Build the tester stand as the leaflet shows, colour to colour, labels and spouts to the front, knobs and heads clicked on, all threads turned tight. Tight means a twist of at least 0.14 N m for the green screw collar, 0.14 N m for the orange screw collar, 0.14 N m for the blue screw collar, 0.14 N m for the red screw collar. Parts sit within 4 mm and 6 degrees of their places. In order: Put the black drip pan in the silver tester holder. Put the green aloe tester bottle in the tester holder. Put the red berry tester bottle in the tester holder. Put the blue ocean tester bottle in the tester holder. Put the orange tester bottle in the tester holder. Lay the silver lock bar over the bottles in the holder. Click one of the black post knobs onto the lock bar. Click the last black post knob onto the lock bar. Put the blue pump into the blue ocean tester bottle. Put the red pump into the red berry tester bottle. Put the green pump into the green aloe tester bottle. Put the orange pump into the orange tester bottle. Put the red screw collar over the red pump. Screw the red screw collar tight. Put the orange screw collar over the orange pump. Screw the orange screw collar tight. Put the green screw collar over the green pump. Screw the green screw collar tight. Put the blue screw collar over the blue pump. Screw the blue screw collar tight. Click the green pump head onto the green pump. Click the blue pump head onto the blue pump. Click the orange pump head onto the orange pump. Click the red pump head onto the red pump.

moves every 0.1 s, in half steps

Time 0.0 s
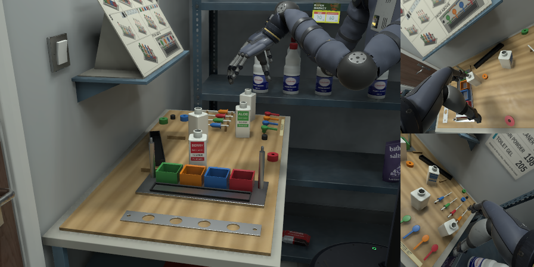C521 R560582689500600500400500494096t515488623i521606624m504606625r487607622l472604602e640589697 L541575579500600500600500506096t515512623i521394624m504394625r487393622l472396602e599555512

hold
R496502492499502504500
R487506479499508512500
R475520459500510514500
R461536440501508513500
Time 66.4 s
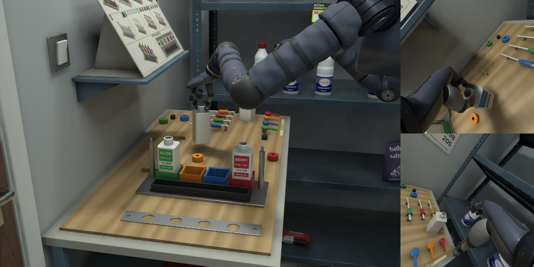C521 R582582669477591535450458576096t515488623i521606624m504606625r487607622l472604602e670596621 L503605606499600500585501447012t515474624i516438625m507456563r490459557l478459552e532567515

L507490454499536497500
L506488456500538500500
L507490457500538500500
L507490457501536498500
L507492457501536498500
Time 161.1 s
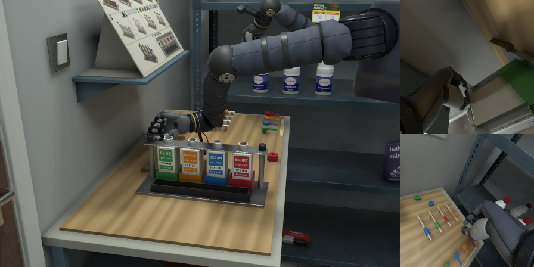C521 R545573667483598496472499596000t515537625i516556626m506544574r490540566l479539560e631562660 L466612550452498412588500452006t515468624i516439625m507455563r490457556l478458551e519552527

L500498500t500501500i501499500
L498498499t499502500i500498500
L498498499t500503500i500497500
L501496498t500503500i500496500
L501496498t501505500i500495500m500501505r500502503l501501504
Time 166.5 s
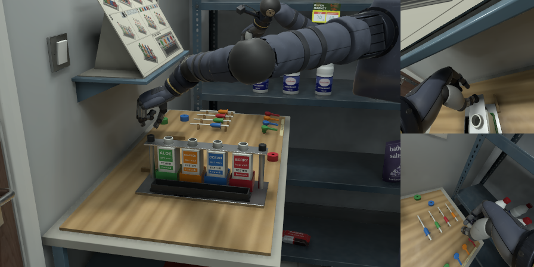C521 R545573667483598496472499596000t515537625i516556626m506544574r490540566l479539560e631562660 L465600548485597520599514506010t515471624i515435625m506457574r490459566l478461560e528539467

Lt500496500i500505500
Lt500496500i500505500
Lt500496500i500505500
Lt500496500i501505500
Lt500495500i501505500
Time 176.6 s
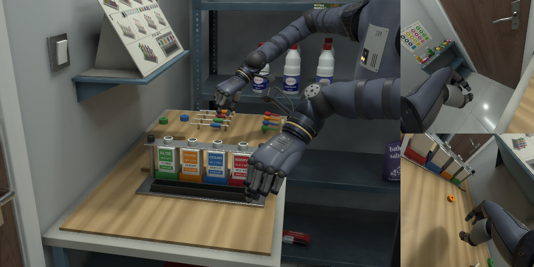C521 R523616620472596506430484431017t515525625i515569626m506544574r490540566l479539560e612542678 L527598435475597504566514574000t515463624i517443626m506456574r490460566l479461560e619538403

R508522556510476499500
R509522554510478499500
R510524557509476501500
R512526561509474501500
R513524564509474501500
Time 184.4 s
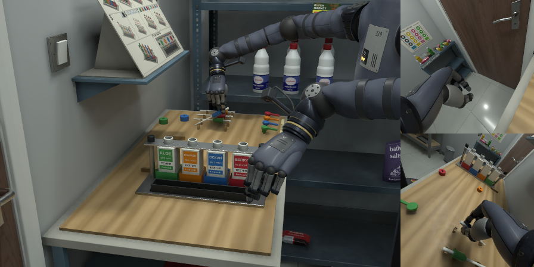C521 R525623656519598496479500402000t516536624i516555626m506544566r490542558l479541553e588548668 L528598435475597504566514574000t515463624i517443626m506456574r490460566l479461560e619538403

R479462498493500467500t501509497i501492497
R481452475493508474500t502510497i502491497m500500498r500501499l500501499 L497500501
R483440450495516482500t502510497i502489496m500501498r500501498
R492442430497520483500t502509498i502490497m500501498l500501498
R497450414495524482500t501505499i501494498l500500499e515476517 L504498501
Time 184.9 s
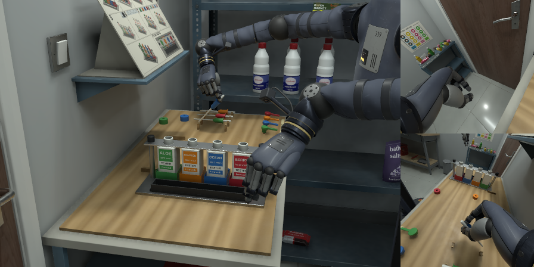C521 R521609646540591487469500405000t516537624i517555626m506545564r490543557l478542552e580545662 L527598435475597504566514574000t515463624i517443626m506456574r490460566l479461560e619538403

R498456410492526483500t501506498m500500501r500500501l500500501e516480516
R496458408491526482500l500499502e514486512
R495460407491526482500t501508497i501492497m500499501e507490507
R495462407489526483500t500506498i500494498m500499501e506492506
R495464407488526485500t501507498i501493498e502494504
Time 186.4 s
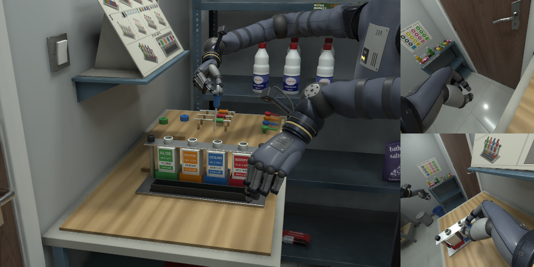C521 R515581566543554428414501449000t516538624i516554626m507545563r490543556l478542551e577545661 L527598435475597504566514574000t515463624i517443626m506456574r490460566l479461560e619537403

R500466406482526491500e476494482
R499466408483526493500e474486481
R500470413484524494500e471482476
R501484433486518496500e472484474
R501496455489512498500
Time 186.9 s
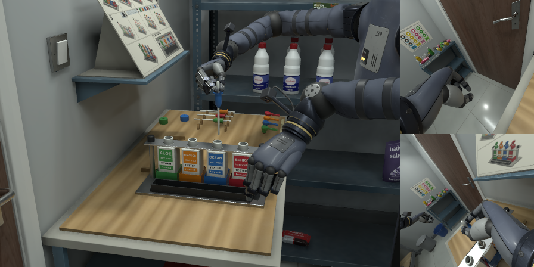C521 R514572541529539413405500468000t516538624i516554626m507545563r489543556l478542551e570541654 L527598435475597504566514574000t515463624i517443626m506456574r490460566l479461560e619537403

R500502478496508499500t501510497i501490497
R499502494t501507498i501494498
Rt501505498i501495498m500500501r500499502l501499501
Ri501494498m500500503l501499502
Rm500499503r500499503 L500500500
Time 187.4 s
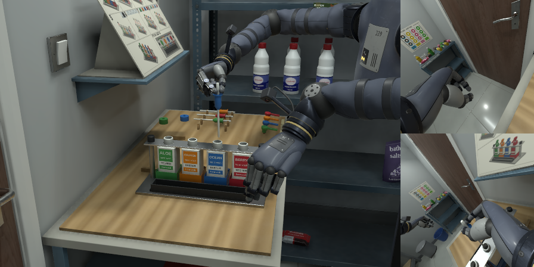C521 R514573538526538411404500472000t516537624i516555626m507545564r490542557l478541552e568540653 L527598435475597504566514574000t515463624i517443626m506456574r490460566l479461560e619537403

hold
hold
R499502497502500501500
R501506496505500503500
R499518497
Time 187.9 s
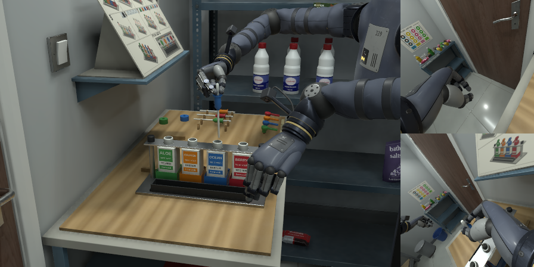C521 R514573538526539412404499472000t516537624i516555626m507544566r490542559l478541553e568539652 L527598435475597504566514574000t515463624i517443626m506456574r490460566l479461560e619537403

R501534498502500501500
R500554500
R499568502
R500572500
R500566500
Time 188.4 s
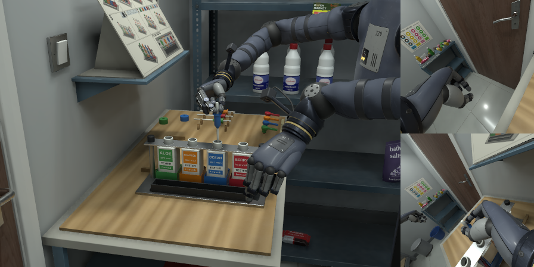C521 R514588538526540412404499472000t516537624i516555626m507544566r490542559l478541553e569552651 L527598435475597504566514574000t515463624i517443626m506456574r490460566l479461560e619537403

R500552500
R503540499
R503532499
R500528500
R499530502
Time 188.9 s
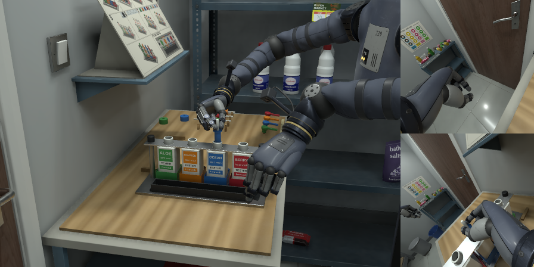C521 R514600538526540412404499472000t516537624i516555626m507544566r490542559l478541553e572563649 L527598435475597504566514574000t515463624i517443626m506456574r490460566l479461560e619537403

R500532500
R500528500
R500522500
R502514501
R502508501
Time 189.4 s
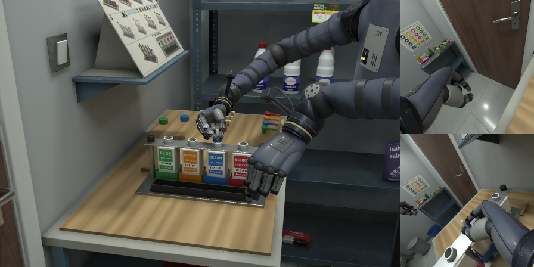C521 R514606538526540412404499472000t516537624i516555626m507544566r490542559l478541553e574569647 L527598435475597504566514574000t515463624i517443626m506456574r490460566l479461560e619537403

hold
hold
hold
hold
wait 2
Re506510499
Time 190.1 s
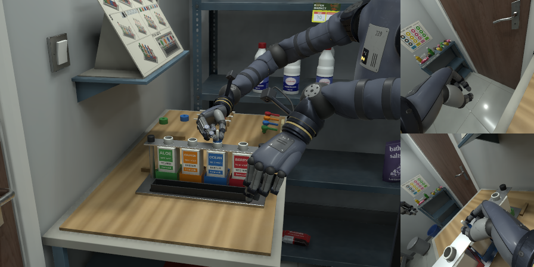C521 R514607538525540412404499472000t516537624i516555626m507544566r490542559l478541553e574570647 L527598435475597504566514574000t515463624i517443626m506456574r490460566l479461560e619537403

Re512524496
Re518532495
Re520538492
Re522540488
Re526544483
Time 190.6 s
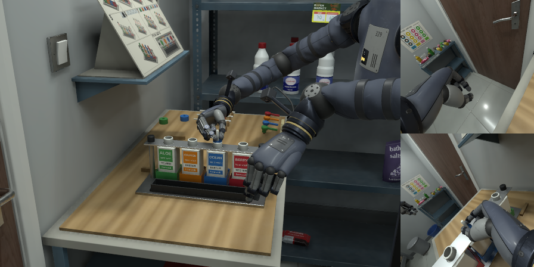C521 R514607538526540412404499472000t516537624i516555626m507544566r490542559l478541553e579578645 L527598435475597504566514574000t515463624i517443626m506456574r490460566l479461560e619538403

Re528546480
Re528548476
Re529550471
Re529552464
Re531550458
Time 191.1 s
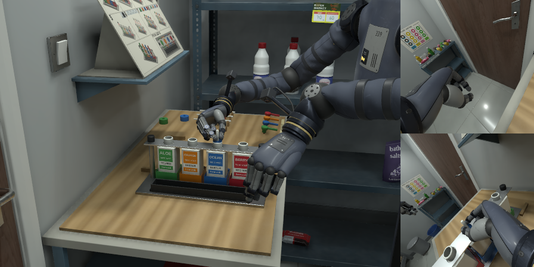C521 R514607538526540412404499472000t516537624i516555626m507544566r490542559l478541553e587592638 L527598435475597504566514574000t515463624i517443626m506456574r490460566l479461560e619538403

Re529548452
Re528548447
Rt500505499i501495498m500500501l500500501e527546441
Rt500502499i500498499e520530456
R499498502t500499500i500501500m500500499l500500499
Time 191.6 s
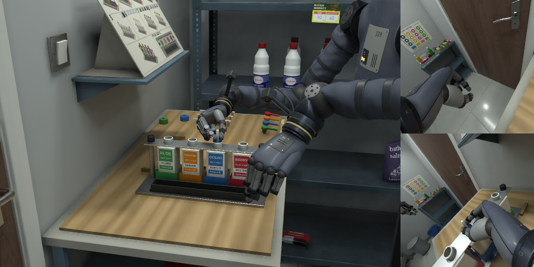C521 R514607538526540412404499472000t515537624i516555626m507544567r490542559l478541554e594604624 L527598435475597504566514574000t515463624i517443626m506456574r490460566l479461560e619538403

Rt500498500i499502500m500500499l500500499
R498498503t500497500i499503500
R497494522502500501500t500496500i499504500
R496486550503498502500t500491500i499511500m500500502r500500502l501500502
R503494574509494504500t500490501i499512500m500500505r500500503
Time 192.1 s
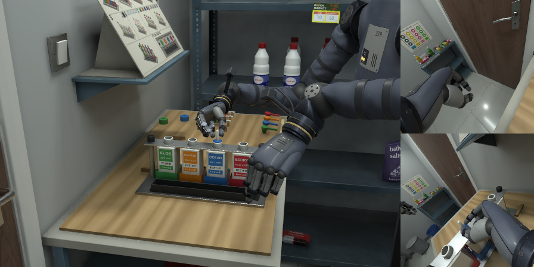C521 R513605543526542413404499471005t515532624i515560626m507544566r490542559l478541553e594602628 L527598434475597504566514574000t515463624i517443626m506456574r490460566l479461560e619538403

R518512589517488504500t500493500l501498503
R530528592522484507500t500496500i500504500m500500505r500500502l501498503
R535534591525484509500m500499503r500500502l500499504
R538536588525484509500m500500502r500500502
R539536586524484511500m499500502r500500502l500500502
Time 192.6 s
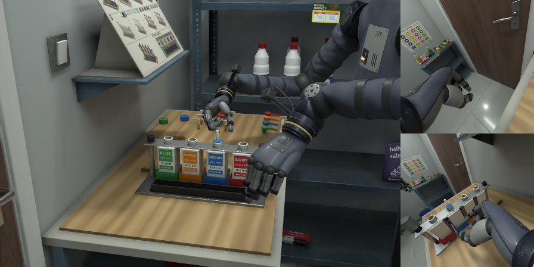C521 R521613569532560427409499459017t515525624i515570626m507543573r490542563l478539558e601596643 L527598435475597504566514574000t515463624i517443626m506456574r490460566l479461560e619538403

R538536588524482511500
R535534591526482512500r500499501
R530532592524482514500
R524526593524482514500r500499501
R518520596525482517500
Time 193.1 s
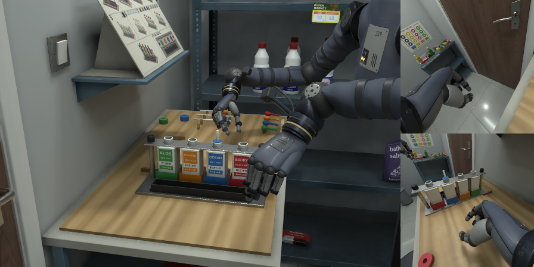C521 R530623595533579449417499445017t515524624i515570626m506543574r490541565l478539559e609588656 L527598435475597504566514574000t515463624i517443626m506456574r490460566l479461560e619538403

R508514599527480518500r500499501
R498506600526480519500
R486496601524482518500
R479490599523482520500
R478486598523482520500
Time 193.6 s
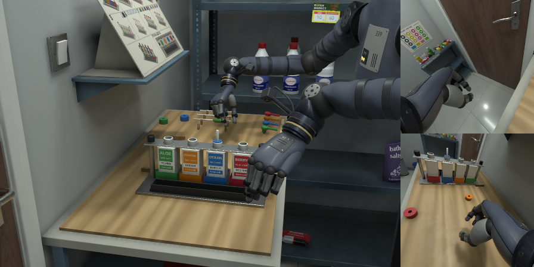C521 R528624623524594474428499431017t515524624i515570626m506543574r490540566l478539559e610579663 L527598435475597504566514574000t515463624i517443626m506456574r490460566l479461560e619538403

R484488600522482522500
R493494601521482523500
R504502602521482523500
R514508601519482522500
R525514599518482524500
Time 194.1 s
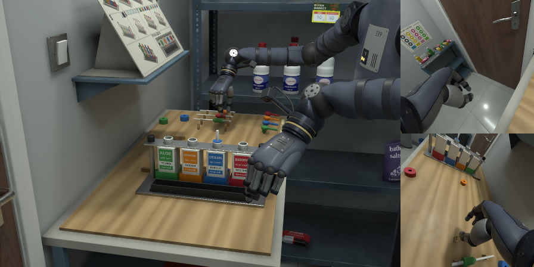C521 R526623652506600495441499419017t515524624i515570626m506543574r490540566l478539559e613572668 L527598435475597504566514574000t515463624i517443626m506456574r490460566l479461560e619538403

R534518597518482524500
R537520589517482526500
R536522579516482527500
R532520564516480527500
R525516553516480527500
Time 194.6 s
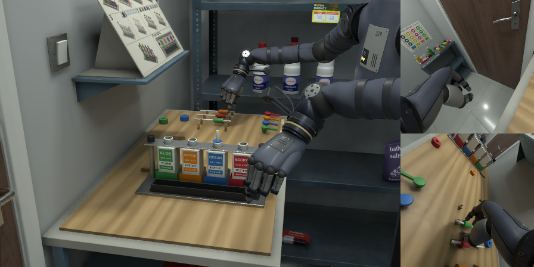C521 R535629676480598509456499410017t515524624i515570626m506543574r490540566l478539559e625570671 L527598435475597504566514574000t515463624i517443626m506456574r490460566l479461560e619538403

R518514541514480529500
R514514529512482529500e529514493
R511512519510482528500
R507510514510482528500
R503512509509484523500
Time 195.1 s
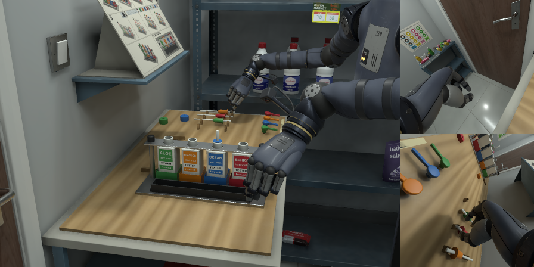C521 R537632684452587513473500404017t515524624i515570626m506543574r490540566l478539559e633575669 L527598435475597504566514574000t515463624i517443626m506456574r490460566l479461560e619538403

R497512505506490516500
R494508501503494509500
R496504499
R500502500500500500500
hold
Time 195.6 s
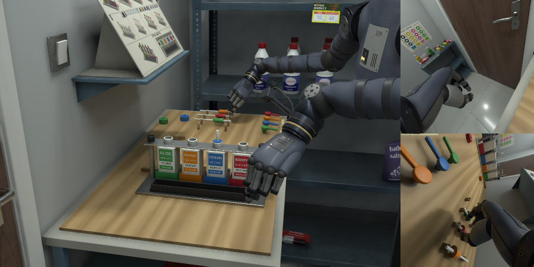C521 R536633684444582513479500402017t515524624i515570626m506543574r490540566l478539559e633578667 L527598435475597504566514574000t515463624i517443626m506456574r490460566l479461560e619538403

hold
hold
R492512502t500504500i500493499
R483524503
R481526504t500504500i500494500
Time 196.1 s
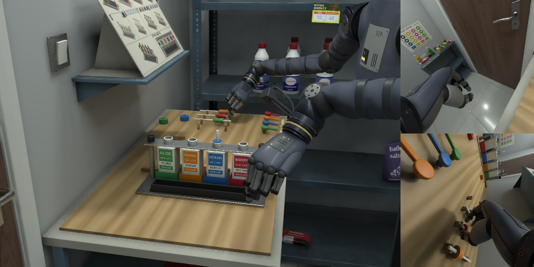C521 R534637685444582512478500402011t515528624i515564625m506543574r490540566l478539559e630579666 L527598435475597504566514574000t515463624i517443626m506456574r490460566l479461560e619538403

R483522503500502500500t500504500i500496500
R490514501i500496500
R497506501500500500500t499503500i500495500
Rt499504500i500495500
R500500500t500504500i501495500
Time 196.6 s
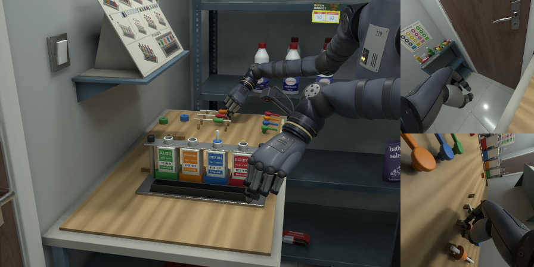C521 R532639685445582513478500402004t515532624i516559626m506543574r490540566l478539559e626581665 L527598435475597504566514574000t515463624i517443626m506456574r490460566l479461560e619538403

Rt500504500i500500499
Rt500504500
Rt500504500
Rt500504500i500501500
Rt500504500i500502500
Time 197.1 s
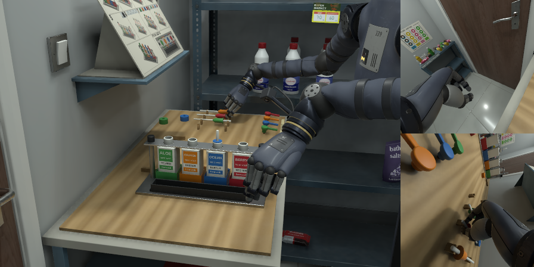C521 R532640685445582513478500402000t515538624i516560625m506544574r490540566l478539559e626581665 L527598435475597504566514574000t515463624i517443626m506456574r490460566l479461560e619538403

Rt500501500
Rt500503499i500496499m500500499r500500499
Rt501504498m501500497r500500497l501501498
hold
Rm500500497r500500497l501500497
